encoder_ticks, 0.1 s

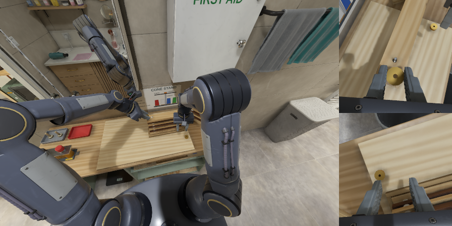R joints -45 38 -49 109 12 52 6, 405 -169 144, -12 2 -99, 20 98 0, 41. L joints -9 29 5 101 14 39 107, 488 31 222, 15 -55 -82, -96 -27 0, 25. Torso joints 513. Base. Camera 49 -15 743, 63 -13 -76, -20 -98 0
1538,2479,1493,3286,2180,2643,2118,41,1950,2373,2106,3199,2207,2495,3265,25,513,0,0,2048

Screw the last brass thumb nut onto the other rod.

1575,2467,1520,3332,2148,2549,2013,41,1950,2373,2105,3199,2207,2495,3265,17,513,0,0,2048
